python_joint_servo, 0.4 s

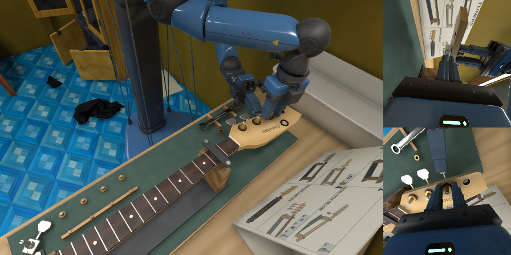R joints -25 28 68 0 -96 47, 551 6 164, 0 0 -100, 37 93 0, 26. L joints -24 -6 63 -4 32 -87, 507 18 124, 90 -44 -1, 1 0 100, 4. Torso joints 830. Base. Camera 697 -456 605, -44 44 -78, 66 75 6
right.servo_j([-0.438, 0.484, 1.193, 0.004, -1.680, 0.814])
right.gripper.move(0.026)
left.servo_j([-0.417, -0.101, 1.100, -0.064, 0.567, -1.516])
left.gripper.move(0.004)
torso.move(0.830)
base.move(0.000, 0.000, 0.000)

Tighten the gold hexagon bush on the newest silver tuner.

right.servo_j([-0.437, 0.487, 1.189, 0.001, -1.681, -0.119])
left.servo_j([-0.417, -0.101, 1.098, -0.063, 0.571, -1.518])
left.gripper.move(0.000)
